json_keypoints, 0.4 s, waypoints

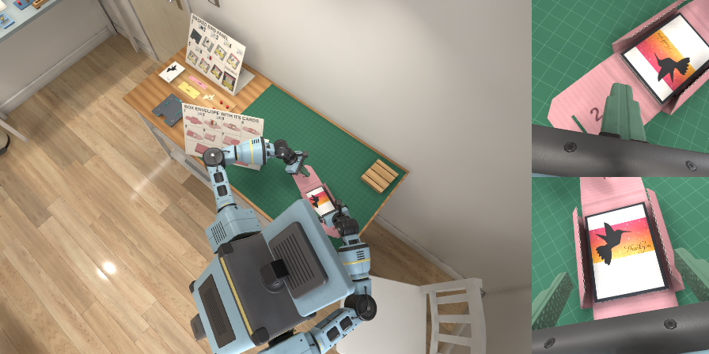R 497 218 899, 1 71 -71, 100 0 1, 110. L 493 412 904, 42 -51 -75, -75 -66 2, 0. Base. Camera 113 -145 2399, 12 39 -91, 91 -42 -6
{"right": {"points": [495.7, 132.7, 983.5, 431.7, 217.5, 897.8, 561.7, 217.5, 899.4]}, "left": {"points": [442.3, 472.7, 993.9, 485.3, 405.2, 903.9, 500.3, 418.4, 903.4]}, "base": [0.0, 0.0, 0.000]}

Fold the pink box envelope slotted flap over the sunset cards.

{"right": {"points": [495.7, 132.9, 983.4, 431.7, 217.7, 897.8, 561.7, 217.7, 899.2]}, "left": {"points": [422.2, 483.6, 996.0, 481.3, 432.6, 904.2, 492.1, 450.0, 903.8]}, "base": [0.1, -0.1, 0.000]}
